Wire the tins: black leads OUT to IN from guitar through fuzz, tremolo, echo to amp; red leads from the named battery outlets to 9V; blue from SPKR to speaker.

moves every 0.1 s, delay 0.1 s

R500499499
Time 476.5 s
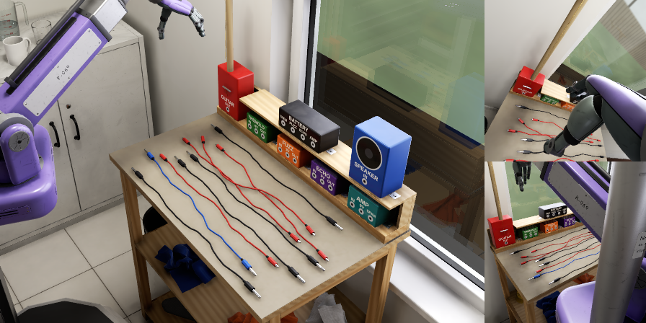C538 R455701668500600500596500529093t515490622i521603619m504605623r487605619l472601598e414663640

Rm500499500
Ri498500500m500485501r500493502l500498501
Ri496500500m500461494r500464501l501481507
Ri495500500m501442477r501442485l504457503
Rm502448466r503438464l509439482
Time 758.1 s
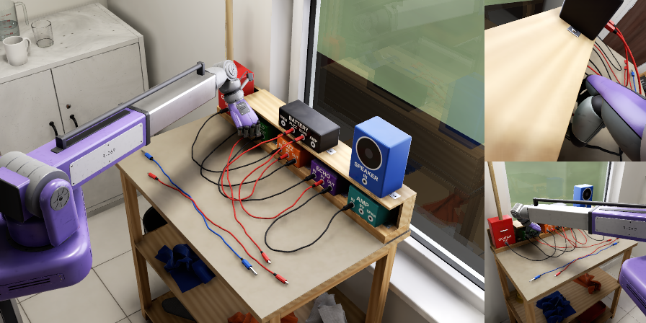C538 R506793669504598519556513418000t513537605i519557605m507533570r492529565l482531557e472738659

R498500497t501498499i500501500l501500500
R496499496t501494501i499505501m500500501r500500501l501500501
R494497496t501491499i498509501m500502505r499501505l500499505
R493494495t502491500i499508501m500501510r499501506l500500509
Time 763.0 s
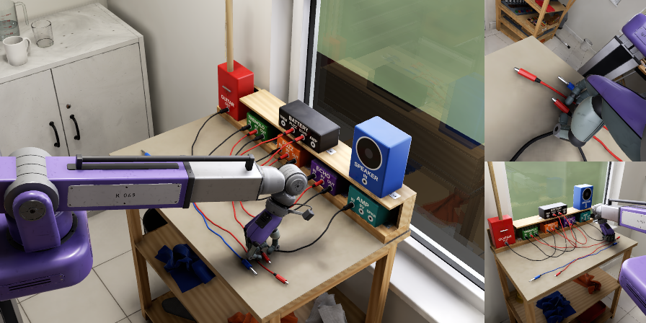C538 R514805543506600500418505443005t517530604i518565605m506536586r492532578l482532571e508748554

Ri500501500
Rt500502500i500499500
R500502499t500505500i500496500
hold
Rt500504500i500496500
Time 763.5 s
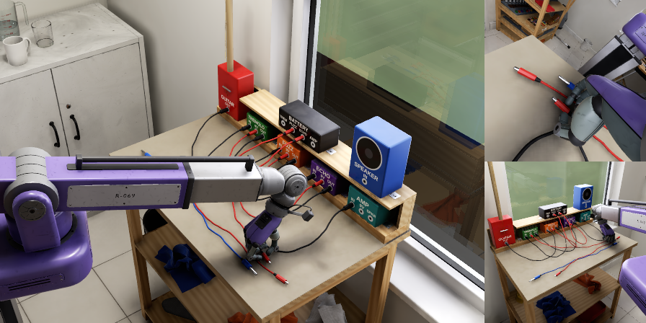C538 R514806543506600500418505443001t517533604i518562603m506536586r492532578l482532571e508749554

Ri500496500
Rt500503500
Rt500500499i500499500
Rt501503498i501497499m500499498r500499497l501500498
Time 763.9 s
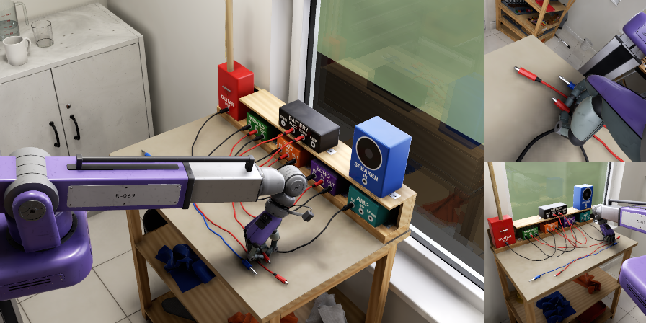C538 R514806543506600500418505443000t517535605i519558603m506536586r492532578l482532571e508749554

Rt501504497i501496498m500498496r500499496l502499496
Rm500498496r500499496
Rt500504498m500498496r500499496l502499496
Rm500498496r500499496l501499496
Ri500496499m500499496r500499496l501499496
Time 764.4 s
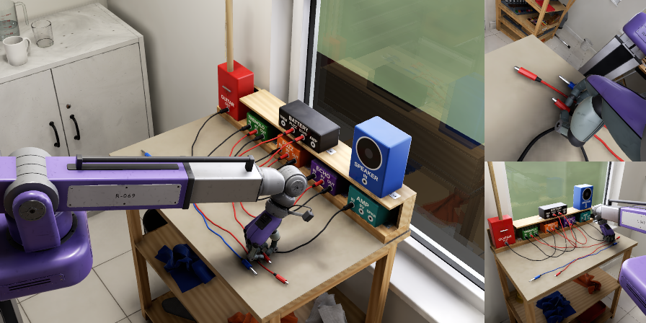C538 R514806543506600500418505443000t518536604i519558603m506534582r492530574l483531566e508749554

Rm500499496r500499496l501500497
Rm500499496r500499496l501500498
Rm500499496r500499496l501501498
hold
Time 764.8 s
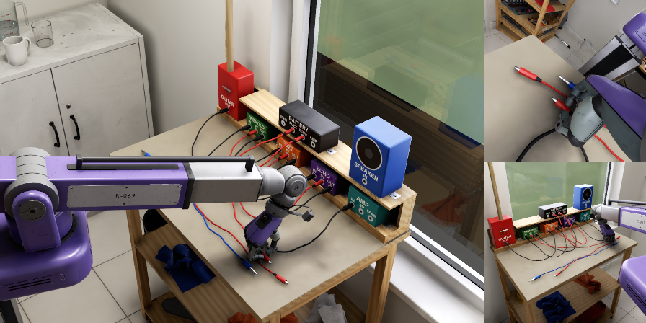C538 R514806543506600500418505443000t518536604i519558603m507533577r492529570l483530562e508749554

hold
R500499500t501510495i502490495m500501499r499501498
R500497500t502518488i504483488m500501500l500500501
R499493499t503524482i505478482m500501499r499500498l500501500
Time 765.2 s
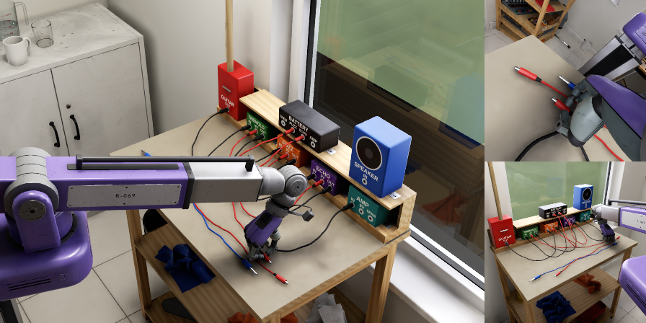C538 R514806543506600500418505443000t518536604i519557603m507532574r492529568l483531560e508749554

R498489500i505479482m500500498r500500496l500500499
R497482503501498498500t504525481m500500497l501500498
R495476508502496495500t505525481m500500497r500500496
R494469515502490494500l501500499
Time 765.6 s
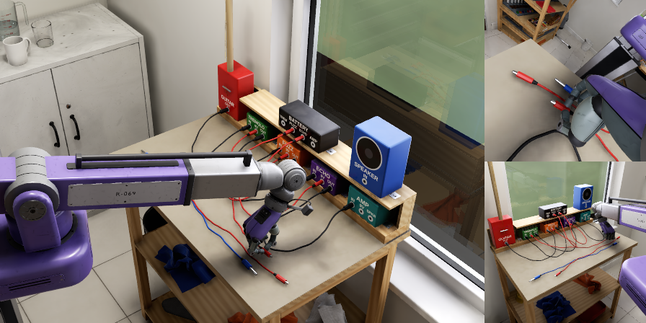C538 R514800544508600501419507442000t516537604i520556603m507533572r492529565l483531558e507745555

R495466522501485495500i505479482m500500498
R496464526501482496500
R497464528501480497500
R497465528500480497500
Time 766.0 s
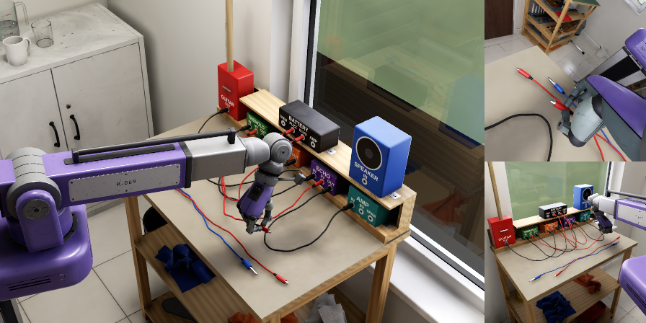C538 R512787553514599505434514427000t516538604i520556603m507533570r492529564l483531557e499733562

R497465529500480498500
R497467529500480499500
R497470530499480499500
R496477533499480499500
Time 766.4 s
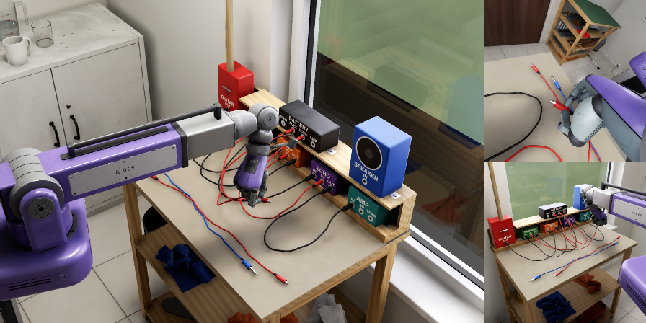C538 R511773566514599509458514411000t516538604i519556603m507533570r492529564l483531557e491721574

R495483536499480500500
R494490538499480502500
R494494540498480503500
R494498541498480503500
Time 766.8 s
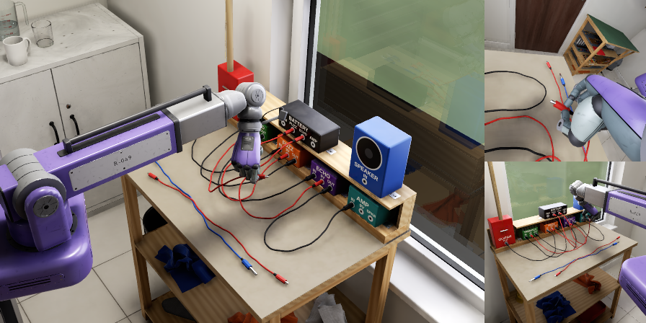C538 R509767581510599510485512402000t516538604i519556603m507533570r492529564l483531557e484715587

R494498542498480503500
R494498542498480503500
R495497541498480502500
R498497542499479502500
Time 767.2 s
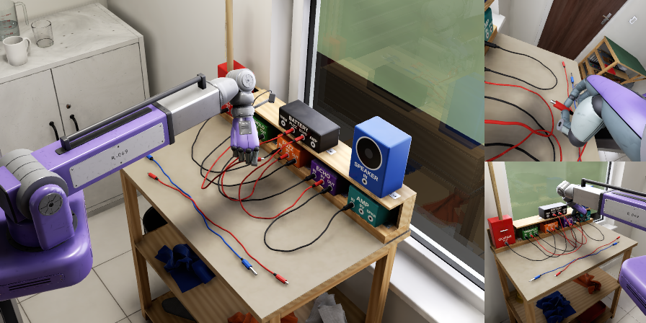C538 R506766599503600508512508401000t516538604i519556603m507533570r492529564l483531557e480715602

R499496543500480501500
R501495543501480500500t506525480
R502494543501480500500
R504496539501482500500
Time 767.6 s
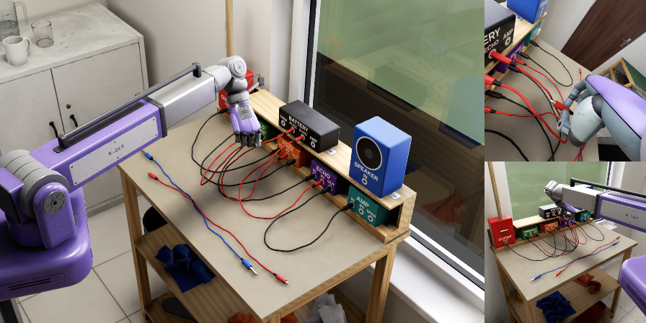C538 R506765617500600508540507409000t517538604i519556603m507533570r492529564l483531557e475714616

R507498533501484500500
R510503523501489500500
R512506515501493500500
R509505507
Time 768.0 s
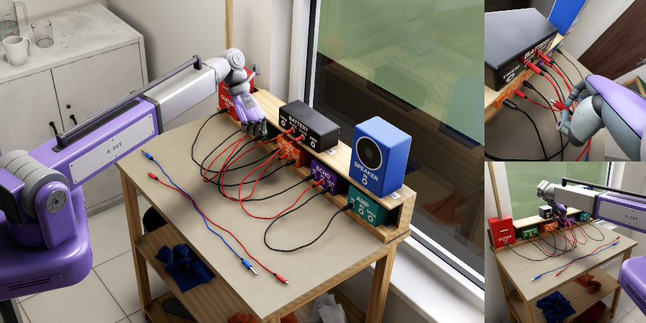C538 R509765629498600508557508418000t517538604i519556603m507533570r492529564l483531557e475714626

hold
hold
hold
hold
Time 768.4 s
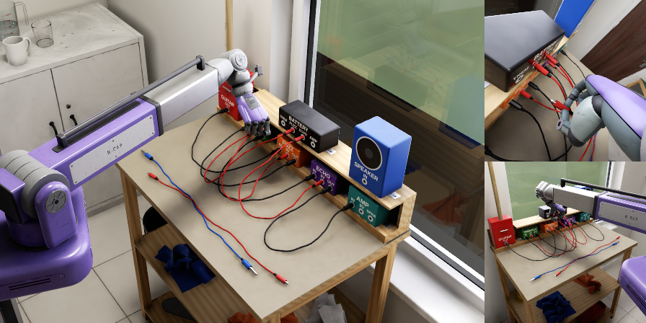C538 R511766631497600508558508419000t517538604i519556603m507533570r492529564l483531557e477715627

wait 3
R504500502501501499500
R508501505501502499500
R512501508500502499500
R515501510500502499500
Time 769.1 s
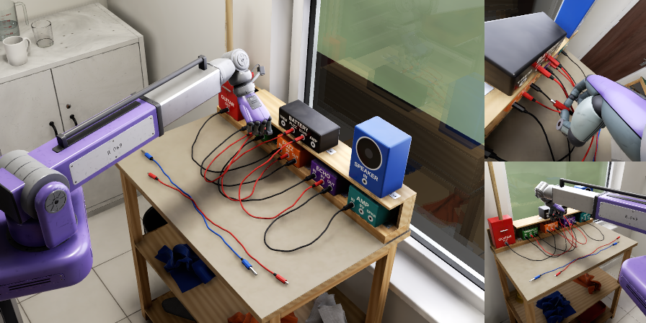C538 R513767632499600509557508418000t517538604i519556603m507533570r492529564l483531557e478715628

R516501511501502499500
R516500510
R514500509501501500500
R511499507500501500500t505525479i505480483
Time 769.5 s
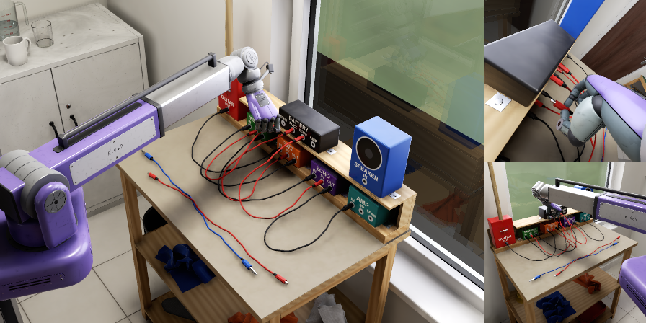C538 R520768637500600509555508417000t517538604i519556603m507533570r492529564l483531557e484716633

R508499505
R505498503500500499500
R504499503
R504499503
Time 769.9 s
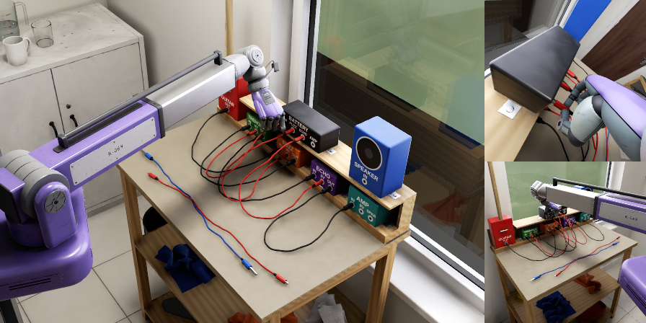C538 R523768639500600509555508417000t517538604i519556603m507533570r492529564l483531557e488716636

R504499503500502500500
R505499502500504500500
R505499503500505500500
R506499503500505500500
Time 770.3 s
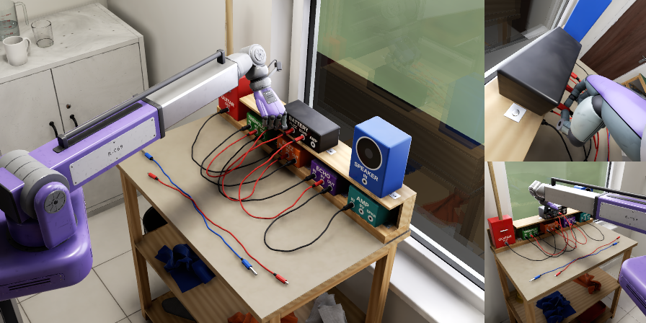C538 R525768641500600509552507415000t517538604i519556603m507533570r492529564l483531557e490716639

R506499504500504500500
R507500504
R506500504
R506500503
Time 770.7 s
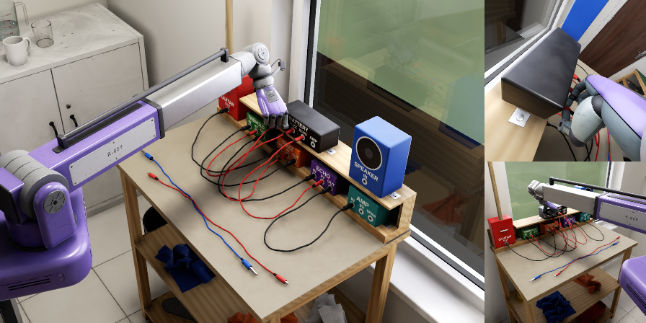C538 R526768642501600509548507412000t515538604i519556603m507533570r492529564l483531557e493716641

R506500503
Rt507524481i506478481
R505500503500500501500
hold
R505500503
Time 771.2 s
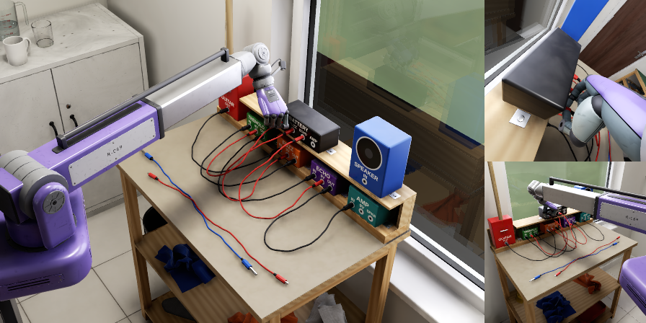C538 R526768642501600509547507412000t514538604i519556604m507533570r492529564l483531557e493716641

Rt504513491i503488491r500500499
R504500502t501500500i500500499r500500501l499500500
R503500501t501499500i500501500r499500500l499500500
R501500500t501499500r500500499l501500500
R499500498t501499499i500500501r500500499l501500500
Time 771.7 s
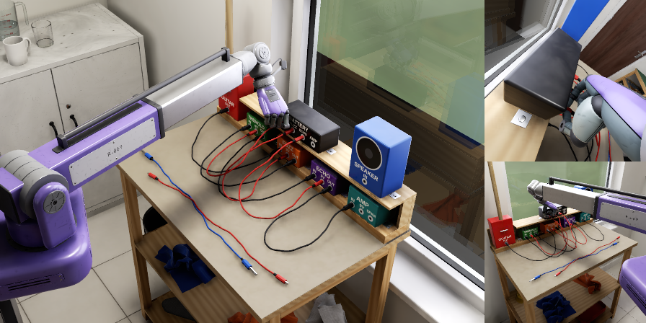C538 R527768642501600509547508412000t513538604i519558604m507533570r492529565l482531557e494716641

R498500497t501498500
R496499496t500494501i499504501m500500501r500500501l500500501
R495497495t502492501i499507501m500502505r499501507l500499505
R493494495t504493500i499508500m500501510r499501506l500501509
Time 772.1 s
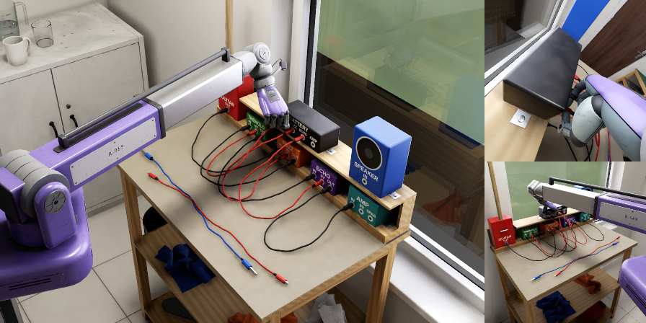C538 R526768642500600509548508412000t514535605i519559605m507533570r492529565l483531557e493716641

R493491494t503499499i499503500m500502512l500501506
R490488492500501500500m500501507r500501503l500500505
R486485488500502500500i500499500m499502505r500501503l500501507
R486485482500504500500i500499500m499501503r500501503
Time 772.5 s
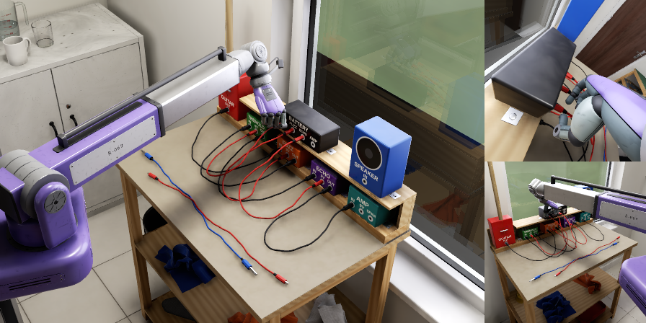C538 R523765640500600509547508412005t517530604i518566605m507534582r492530572l482531564e490714639

R490490472500507500500m500501504r500501503l500502505
R494496461499511500500t501500500m500501503r500501503
R497501452499514500500m500501503
R498503447499516500500
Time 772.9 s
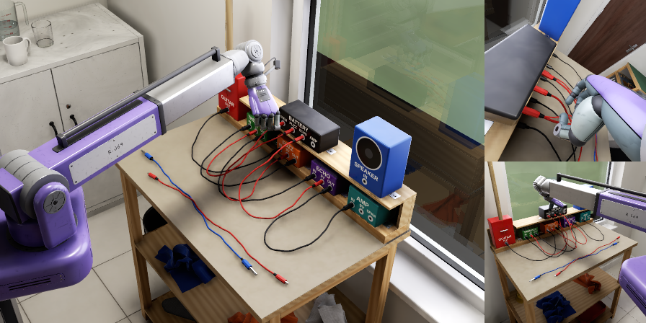C538 R519761629501600509539507408004t517531604i518565605m506536585r492531577l481532570e487710630

R498504445499516500500
R498504444499517499500
R499504443500517498500
R499504444500517498500
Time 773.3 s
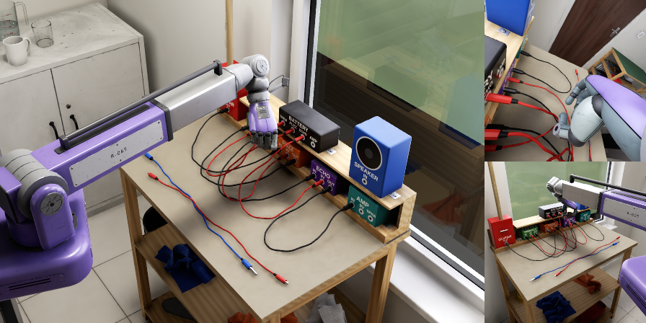C538 R519763607504600507517507402005t518531604i518565605m506536587r492532578l481532570e490712613

R499505444500516498500
R499506445500516498500
R498507445500516499500
R498510445500517499500
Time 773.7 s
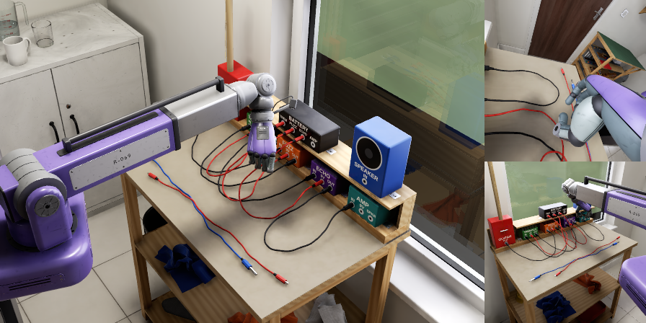C538 R519765585508599507494507400005t518531604i518565605m506536587r492532578l481532570e492715594

R499515447500517500500
R499521449499517500500
R499525451499516501500
R499527452499516501500
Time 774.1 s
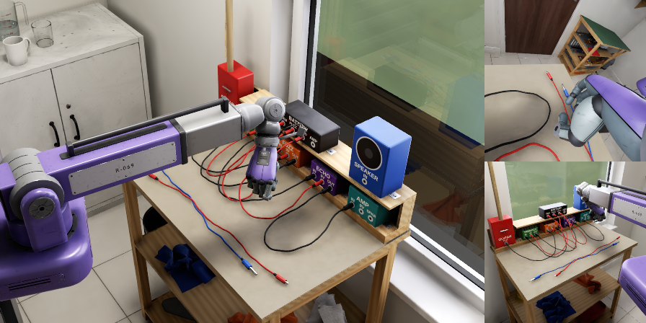C538 R519772563510599505471508405005t518531604i518565605m506536587r492532578l481532570e496720576

R500527452498516502500
R499528452498516502500
R499529452499516502500
R500527455499516502500
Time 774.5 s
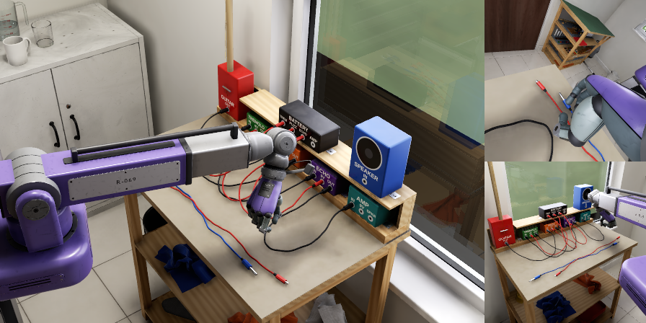C538 R518783544509600501450505414005t518531604i518565605m506536587r492532578l481532570e501730560

R501525461498514503500
R502523470498510504500
R504520481499506503500
R504514490499503502500
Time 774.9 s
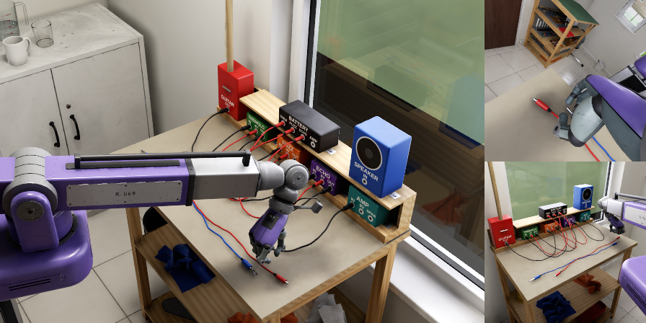C538 R519794528505600498434502425005t518531604i518565605m506536587r492532578l481532570e508740546

hold
R500500499
hold
hold
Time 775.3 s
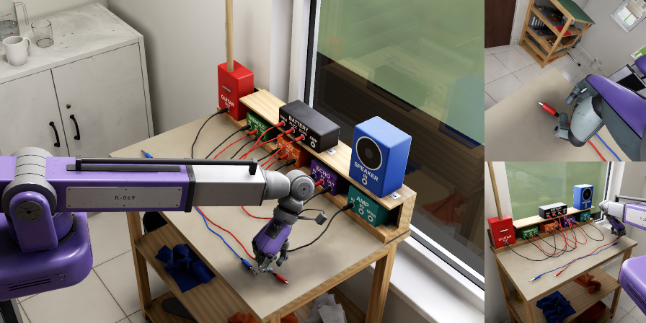C538 R520798525503600497432500427005t518531604i518565605m506536587r492532578l481532570e511744544

R502502498501502500500
R505506497501503500500
R505509496
R504511496
R502512497
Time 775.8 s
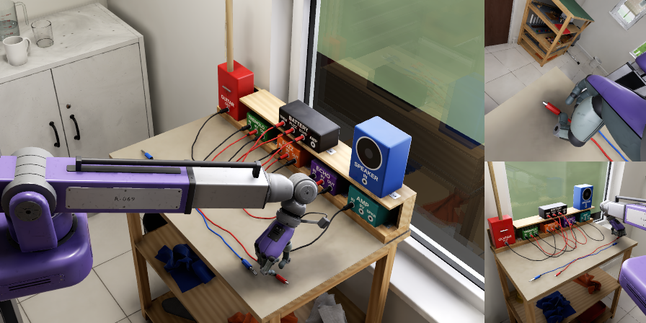C538 R522800525502600498430500429005t518531604i518565605m506536587r492532578l481532570e513745543

R502512498
R500509498
R500507499
R499504499
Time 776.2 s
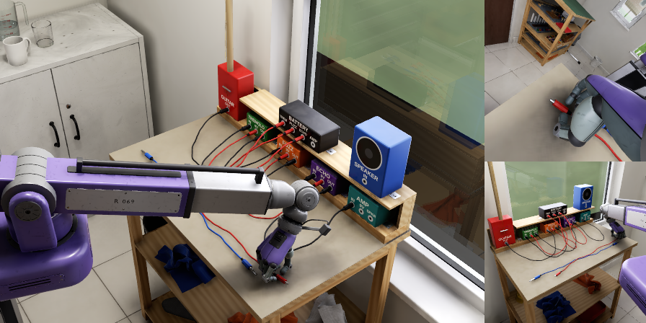C538 R523805524503600498430500429005t518531604i518565605m506536587r492532578l481532570e514750542

hold
R500502500t500502500i500499501
Rt500505500i501496500
hold
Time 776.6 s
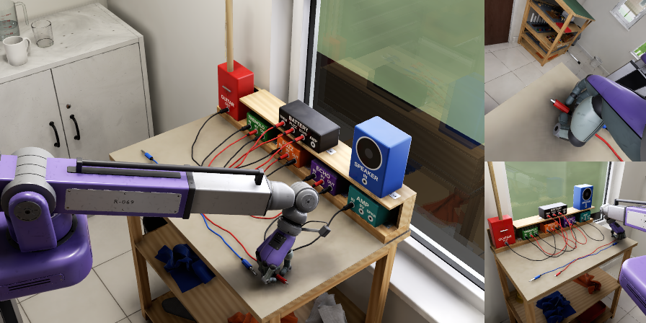C538 R522806524503600497430500429004t518531604i518564604m506536587r492532578l481532570e514750542

hold
Rt500502500i500496500
Ri500496500
Rt500498500i500500501
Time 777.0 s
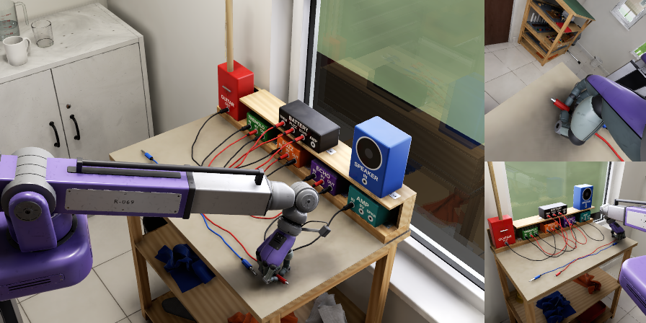C538 R522806524503600498430500429000t518535604i519559603m506536587r492532578l481532570e514750542

Rt500500499i500499499m500500498r500499499l501500499
Rt500502499i500498499m500498496r500499496l502499496
Rt500503499m500498496
Rt500504499i500497499m500498496r500499496l502499496
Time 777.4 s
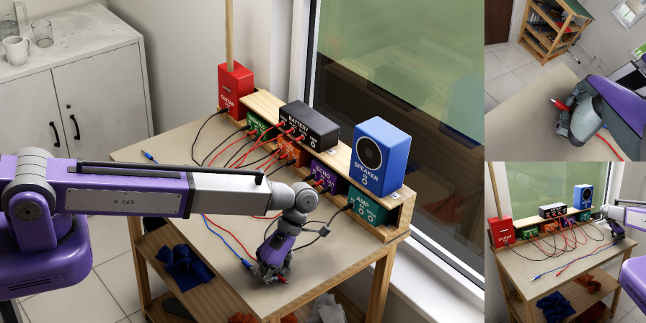C538 R522806524503600498430500429000t518535603i519559603m506535584r492531576l482532568e514750542

Rm500498496r500499496l501499496
Rm500498496r500499496l501499496
Rm500499496r500499496l501500496
Rm500499496r500499496
Rm500499496r500499496l501500498
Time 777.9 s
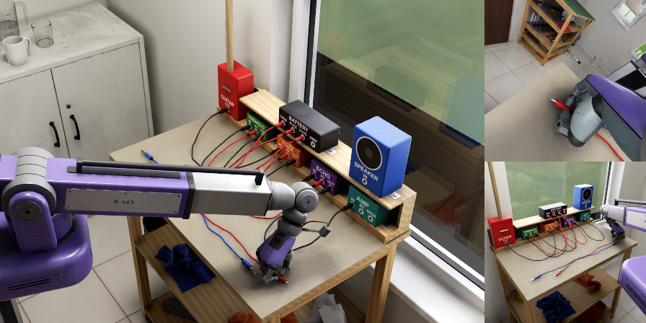C538 R522806524503600498430500429000t518537603i519559603m506533579r492530571l483530562e514750542

Rm500499496r500499496l500500498
hold
R500500499t501508496i502491496m500501499r499501498l500501501
R500498499t502516490i504484489
R500495499t503522484i505478483m500501499r500501498l501500500
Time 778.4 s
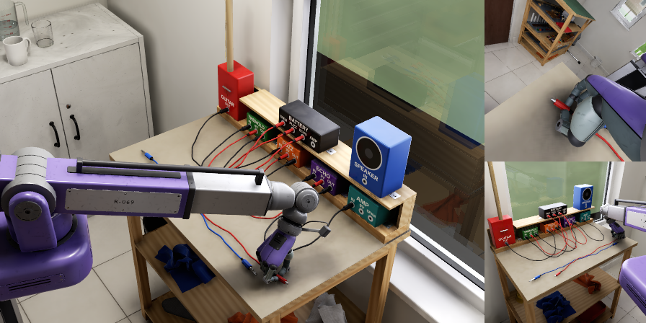C538 R522806524503600498430500429000t518537603i519558603m507532574r492529567l483531560e514750542

R499492500t503523484m500500497r500500496l501500499
R497487501t504525482l501500498
R495481504501498499500i505480484m500500497
R495480509503495497500l501500499
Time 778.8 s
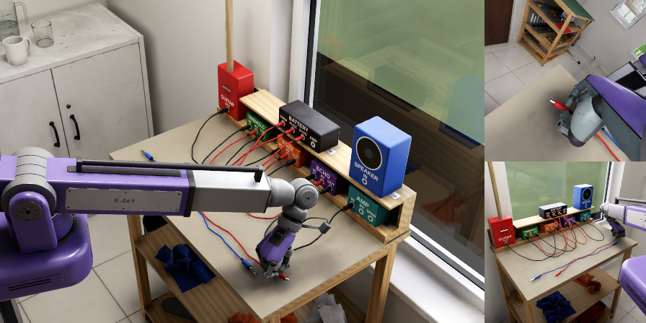C538 R522802524503600498430500429000t517537604i520556603m507533572r492529565l483531558e514748542

R497484515505491494500t504524481i505480483r500500498
R500490521507488493500
R503494525508486492500
R505496527509485493500
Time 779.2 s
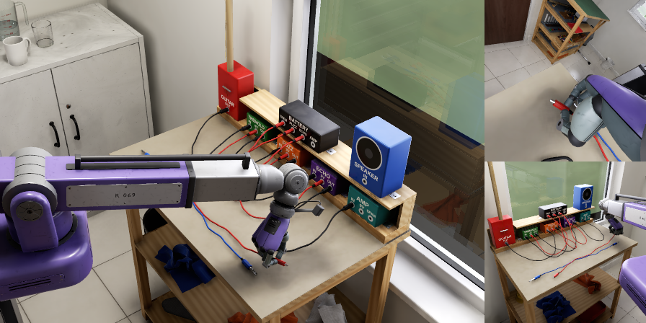C538 R522797531510599506441511420000t517538604i519556603m507533571r492529564l483531557e507740546

R506497528509485493500
R506497528510485493500
R506498528511485494500
R505498528511485494500
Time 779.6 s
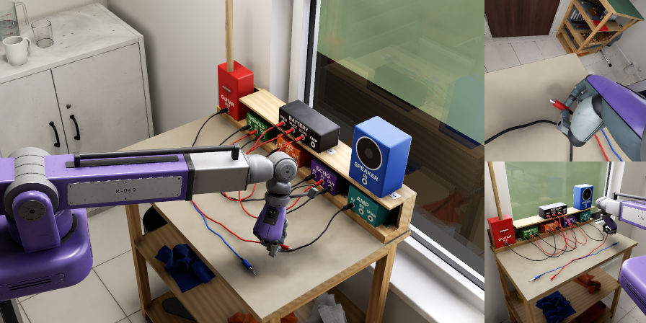C538 R524796544517596522461527412000t517538604i519556603m507533571r492529564l483531557e501737551

R506498527511486495500
R506497528511486495500
R506498528512485496500
R506498528512485497500
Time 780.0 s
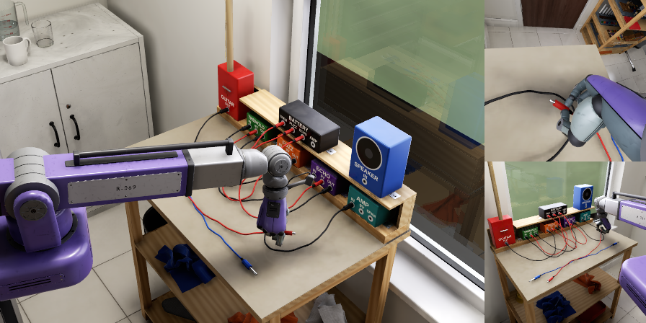C538 R527795556516590539481542411000t517538604i519556603m507533571r492529564l483531557e497735553

R506498527512486498500
R506498528512486498500
R506498528512485499500
R506498527512486499500
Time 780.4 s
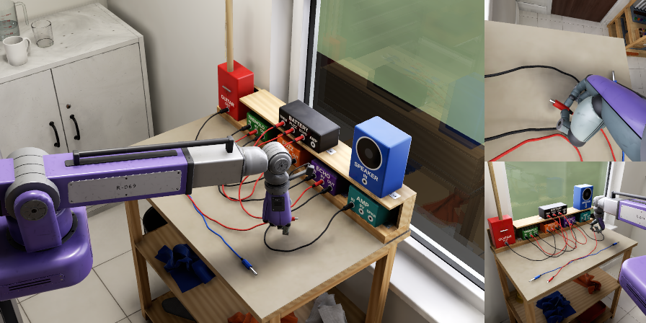C538 R529794569509582556500557418000t517538604i519556603m507533571r492529564l483531557e497734555

R506498524511488500500
R504498520509490500500t504524480i505480483m500500499
R503498516507493500500
R502499511504495500500
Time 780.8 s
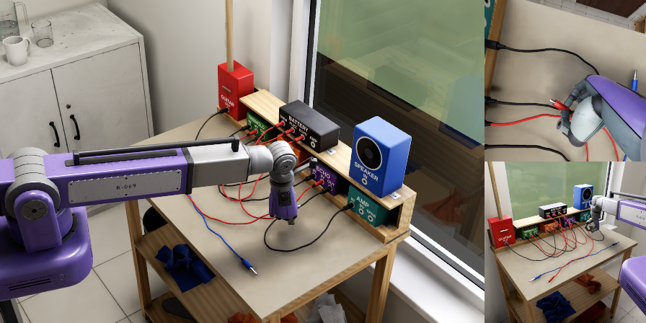C538 R531793579499574568513567427000t517538604i519556603m507533570r492529564l483531557e501735557

hold
hold
hold
hold
B500499500
